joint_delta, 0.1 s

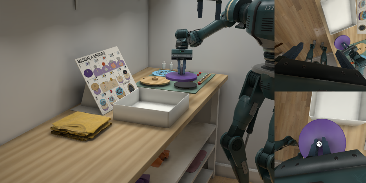R joints 29 50 -34 113 -115 78 -14, 456 -205 159, 27 37 -89, 82 -58 0, 14. L joints 128 9 -110 62 -51 97 -132, 508 50 477, 0 0 -100, 0 -100 0, 110. Torso joints 446. Base. Camera 1766 1499 668, -50 -82 -28, -86 52 0

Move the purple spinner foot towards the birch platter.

R477518509478511468464486 L502502500506500498503500
